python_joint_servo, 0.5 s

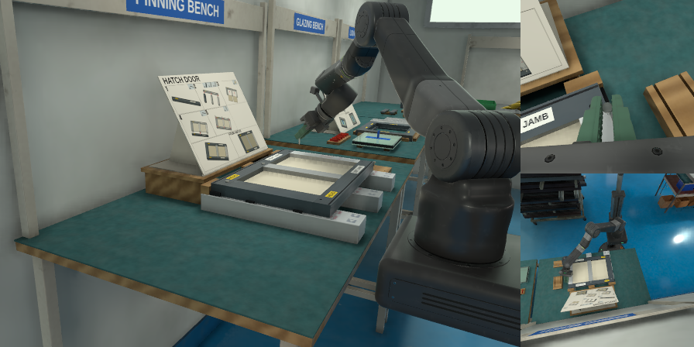R joints 51 68 40 41 39 121, 619 -617 919, 70 -20 -69, -28 -96 0, 10. Torso joints 483. Base. Camera 56 779 1202, 44 -86 -28, -88 -47 4
arm.servo_j([0.884, 1.185, 0.691, 0.713, 0.676, 2.110])
arm.gripper.move(0.010)
torso.move(0.483)
base.move(0.000, 0.000, 0.000)

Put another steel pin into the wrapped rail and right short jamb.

arm.servo_j([0.846, 1.228, 0.656, 0.729, 0.679, 2.081])
arm.gripper.move(0.000)
